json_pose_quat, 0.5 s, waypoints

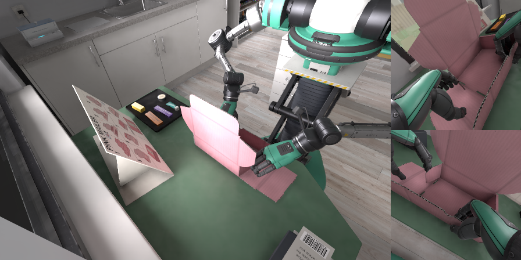R 441 -137 20, -13 25 -96, 99 3 -13, 0, tips 15 40 124, 20 52 124, 5 52 125, -12 51 121, -28 50 109. L 518 45 45, 4 -25 -97, -83 54 -17, 60, tips 15 -9 124, 21 -85 126, 4 -84 125, -13 -84 122, -28 -87 110. Base. Camera 940 192 643, -46 -53 -71, -69 72 -9
{"right": {"position": [0.441, -0.137, 0.020], "rotation": [0.137, -0.693, -0.706, -0.045], "gripper": 0.000, "thumb": [0.015, 0.040, 0.124], "index": [0.020, 0.052, 0.124], "middle": [0.005, 0.052, 0.125], "ring": [-0.012, 0.051, 0.121], "little": [-0.028, 0.050, 0.109]}, "left": {"position": [0.518, 0.045, 0.045], "rotation": [0.042, 0.466, -0.876, 0.118], "gripper": 0.060, "thumb": [0.015, -0.009, 0.124], "index": [0.021, -0.085, 0.126], "middle": [0.004, -0.084, 0.125], "ring": [-0.013, -0.084, 0.122], "little": [-0.028, -0.087, 0.110]}, "base": [0.000, 0.000, 0.000]}

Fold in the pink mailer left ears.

{"right": {"position": [0.439, -0.138, 0.011], "rotation": [0.142, -0.695, -0.703, -0.041], "thumb": [0.018, 0.068, 0.111], "index": [0.020, 0.040, 0.119], "middle": [0.005, 0.044, 0.121], "ring": [-0.012, 0.048, 0.120]}, "left": {"position": [0.529, -0.025, 0.042], "rotation": [-0.019, 0.593, -0.792, 0.142], "gripper": 0.059, "index": [0.022, -0.083, 0.125], "middle": [0.004, -0.084, 0.126], "ring": [-0.013, -0.085, 0.122]}}
